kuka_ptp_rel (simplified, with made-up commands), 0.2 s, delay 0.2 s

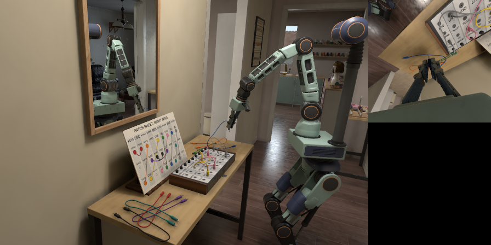R joints 16 10 22 123 -32 38 73, 469 -40 1008, 24 -24 -94, 70 71 0, 11. Torso joints 360. Base. Camera 622 1502 1450, 8 -96 -28, -99 -9 3

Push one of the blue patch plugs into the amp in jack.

PTP_REL {A1 -7.56, A2 4.50, A3 -3.49, A4 -0.58, A5 -14.76, A6 -3.74, A7 11.26}
GRIP(0.0)
